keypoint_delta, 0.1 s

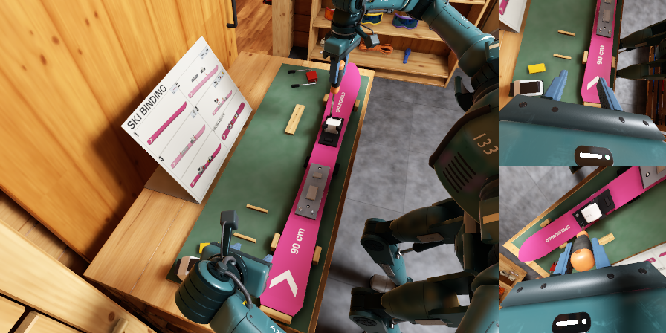R 209 532 753, 1 100 0, -65 0 -76, 33. L -37 577 249, 24 79 57, 92 0 -39, 56. Base. Camera 745, -5 77 63, 100 7 0

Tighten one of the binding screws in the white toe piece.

R499504501484500466515500532 L500500500 B500500500
